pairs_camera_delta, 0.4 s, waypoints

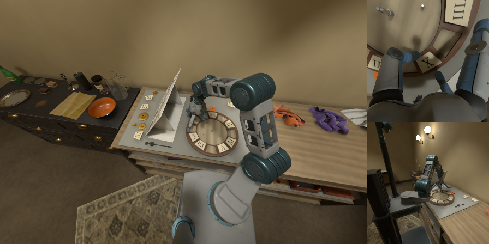R 89 -27 842, 0 57 82, -88 -39 27, 59, tips 0 -39 157, 121 0 141, 0 40 157, -122 0 140. Base. Head 10 55. Camera 1556, 0 -57 -82

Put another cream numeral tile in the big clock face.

position x=-43 y=-67 z=-117 rotation rx=+3.6 ry=-2.0 rz=+1.4 grip=+1 thumb thumb_x=+0 thumb_y=+0 thumb_z=+0 index index_x=+3 index_y=+0 index_z=-2 middle middle_x=+0 middle_y=+1 middle_z=+0 ring ring_x=-2 ring_y=+0 ring_z=-1 | base forward=+0 left=+0 turn_left=+0.0
